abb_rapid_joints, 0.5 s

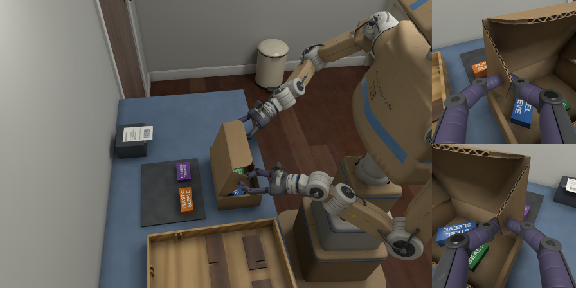R joints 36 33 -68 102 9 -32 138, 530 -78 144, 81 50 -31, 53 -85 0, 2, tips 0 -9 147, 0 9 146. L joints 7 14 -31 111 6 -39 104, 513 122 149, 89 -32 -31, -34 -94 0, 1, tips 0 8 146, 0 -10 145. Torso joints 609. Base. Camera 615 752 1041, -1 -66 -75, -100 3 0
T_ROB_R: MoveAbsJ [36.3,32.6,-67.6,102.2,8.8,-32.1,137.6], vmax, fine, tool0;
T_ROB_R: g_MoveTo 1.8;
T_ROB_R: Set_thumb [0.0,-9.0,147.2];
T_ROB_R: Set_index [0.0,9.4,146.3];
T_ROB_L: MoveAbsJ [6.7,14.5,-30.6,111.1,5.7,-39.1,104.4], vmax, fine, tool0;
T_ROB_L: g_MoveTo 1.0;
T_ROB_L: Set_thumb [0.0,7.6,145.9];
T_ROB_L: Set_index [0.0,-10.0,145.1];
Set_torso [609.1];
Set_base [0.0,0.0,0.0];

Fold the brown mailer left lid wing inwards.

T_ROB_R: MoveAbsJ [32.5,33.7,-71.3,99.5,14.6,-25.7,134.7], vmax, fine, tool0;
T_ROB_R: g_MoveTo 0.0;
T_ROB_R: Set_thumb [0.0,5.4,140.0];
T_ROB_R: Set_index [0.0,-11.1,137.2];
T_ROB_L: MoveAbsJ [1.8,16.4,-32.5,108.5,8.0,-31.3,103.5], vmax, fine, tool0;
T_ROB_L: g_MoveTo 0.0;
T_ROB_L: Set_thumb [0.0,-3.4,139.7];
T_ROB_L: Set_index [0.0,7.9,137.4];
Set_base [0.0,0.1,0.0];
